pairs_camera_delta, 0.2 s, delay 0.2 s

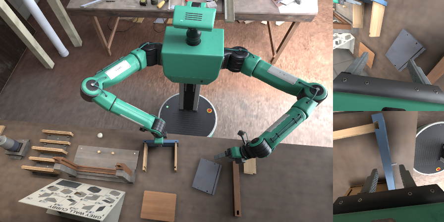R -38 180 1242, 4 47 88, 1 -88 47, 50. L 293 246 1059, -60 40 69, 80 25 55, 92. Base. Camera 1269, -5 -47 -88

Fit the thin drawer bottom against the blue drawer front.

R: position x=+1 y=+8 z=+14 rotation rx=+0.0 ry=+0.3 rz=+0.0 | L: position x=+0 y=+0 z=+0 rotation rx=-0.1 ry=+0.0 rz=+0.0 | base forward=+0 left=+0 turn_left=+0.0
